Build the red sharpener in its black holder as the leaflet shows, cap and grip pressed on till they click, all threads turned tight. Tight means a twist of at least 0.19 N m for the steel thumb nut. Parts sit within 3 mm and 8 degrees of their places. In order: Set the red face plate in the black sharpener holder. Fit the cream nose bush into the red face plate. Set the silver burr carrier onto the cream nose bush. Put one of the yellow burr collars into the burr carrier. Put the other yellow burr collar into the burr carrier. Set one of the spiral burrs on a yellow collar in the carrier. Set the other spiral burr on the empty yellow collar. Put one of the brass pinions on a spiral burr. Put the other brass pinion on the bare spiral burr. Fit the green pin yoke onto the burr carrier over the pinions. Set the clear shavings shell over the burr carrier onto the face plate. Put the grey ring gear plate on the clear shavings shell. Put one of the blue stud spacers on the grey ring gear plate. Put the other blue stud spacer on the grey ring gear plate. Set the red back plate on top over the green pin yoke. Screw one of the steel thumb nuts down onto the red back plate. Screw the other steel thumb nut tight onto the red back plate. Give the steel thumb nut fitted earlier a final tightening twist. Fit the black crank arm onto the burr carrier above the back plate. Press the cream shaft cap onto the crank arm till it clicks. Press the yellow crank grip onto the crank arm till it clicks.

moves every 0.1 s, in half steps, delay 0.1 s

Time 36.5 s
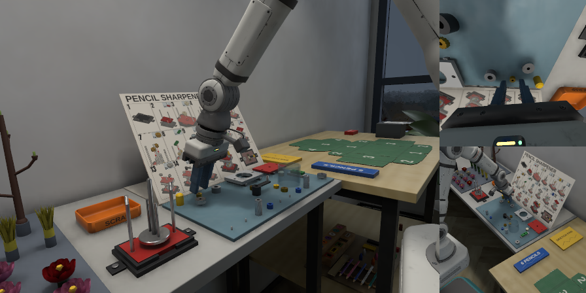C511 R484557400474595518443500418027e552434353

R500510500
hold
hold
R500500500500500500473
R500500500
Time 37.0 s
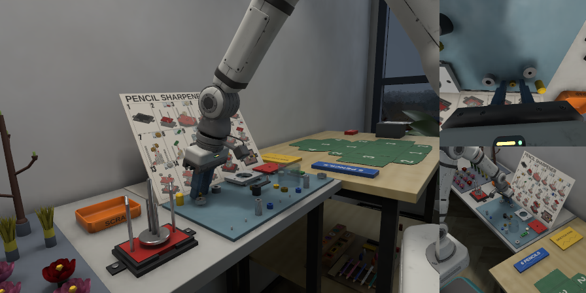C511 R484559400474595518443500418027e551435354

hold
hold
hold
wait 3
R501480498
R500460494
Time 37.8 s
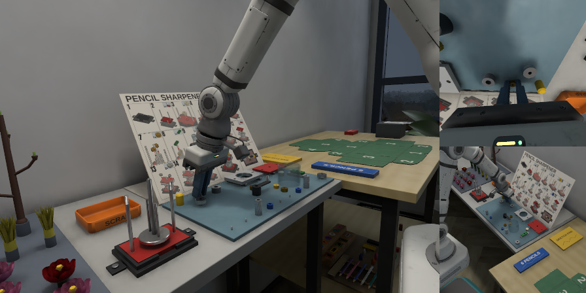C511 R484559400474595518443500418012e551436354

R495440475
R491434455500502500500
R489434434500506500500
R487440421500510500500
R483444413500510500500
